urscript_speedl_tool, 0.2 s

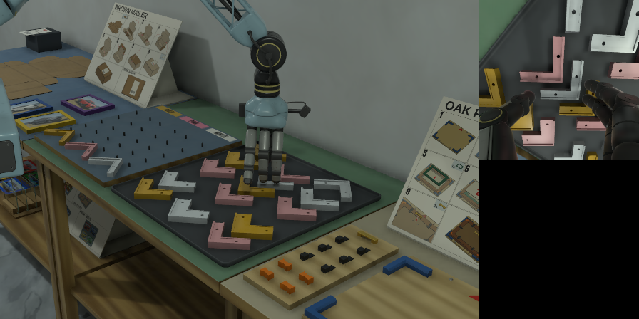R 65 644 1454, 0 100 -3, -10 -3 -99, 90, tips 0 -58 176, 30 55 178, 0 55 178, -30 125 157. Base. Camera 693, 0 40 92, 100 -1 0

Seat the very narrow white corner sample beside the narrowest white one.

speedl(in_tool([0.001, 0.001, 0.054, 0.00, 0.00, -0.06]), a=5)
rq_move(105)
set_thumb([0.000, 0.000, 0.000])
set_index([0.000, 0.000, 0.000])
set_middle([0.000, 0.000, 0.000])
set_ring([0.000, 0.000, 0.000])
set_base([0.000, 0.000, 0.00])
